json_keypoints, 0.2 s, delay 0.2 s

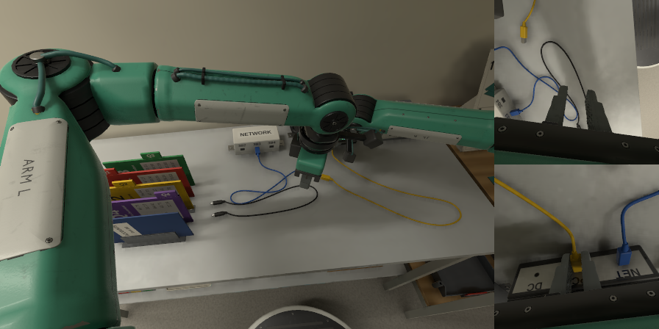R 677 -153 34, 35 0 -94, -1 100 0, 14. L 467 -2 182, 0 0 -100, -90 43 0, 26. Base. Camera 178 134 643, 59 -1 -80, -8 -100 -5
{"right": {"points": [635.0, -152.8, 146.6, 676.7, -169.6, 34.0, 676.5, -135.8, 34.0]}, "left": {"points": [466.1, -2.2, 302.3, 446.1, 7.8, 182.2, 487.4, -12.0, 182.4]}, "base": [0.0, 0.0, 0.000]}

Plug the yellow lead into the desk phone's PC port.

{"right": {"points": [623.5, -154.4, 169.6, 665.0, -178.0, 56.9, 664.7, -129.4, 57.1]}, "left": {"points": [465.7, -2.3, 302.5, 445.7, 7.8, 182.4, 487.0, -12.1, 182.6]}, "base": [-0.2, 0.0, 0.000]}
